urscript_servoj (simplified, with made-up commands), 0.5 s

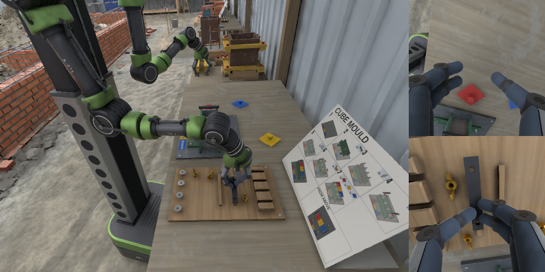R joints 0 9 88 9 -61 165, 573 -207 920, -7 -2 -100, -97 -23 7, 2, tips 0 -10 144, 12 10 146, -12 10 146. L joints 68 -11 124 24 -80 145, 254 528 1013, 0 0 -100, 87 50 0, 39, tips 0 29 145, 12 -27 147, -12 -28 147. Torso joints 772. Base. Camera 637 -702 1500, -25 76 -60, 96 27 -6
right: servoj([-0.0037, 0.1491, 1.5307, 0.1517, -1.0668, 2.8763])
right: rq_move(250)
right: set_thumb([0.000, -0.010, 0.144])
right: set_index([0.012, 0.010, 0.146])
right: set_middle([-0.012, 0.010, 0.146])
left: servoj([1.1856, -0.1967, 2.1650, 0.4155, -1.4005, 2.5303])
left: rq_move(176)
left: set_thumb([0.000, 0.029, 0.145])
left: set_index([0.012, -0.027, 0.147])
left: set_middle([-0.012, -0.028, 0.147])
set_torso([0.772])
set_base([0.000, 0.000, 0.0000])

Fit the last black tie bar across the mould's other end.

right: servoj([-0.0047, 0.1490, 1.5669, 0.1530, -1.1058, 2.8747])
right: rq_move(254)
right: set_thumb([0.000, 0.003, 0.137])
right: set_index([0.012, 0.000, 0.142])
right: set_middle([-0.012, -0.001, 0.141])
left: set_middle([-0.012, -0.027, 0.147])
set_base([0.000, 0.000, 0.0002])
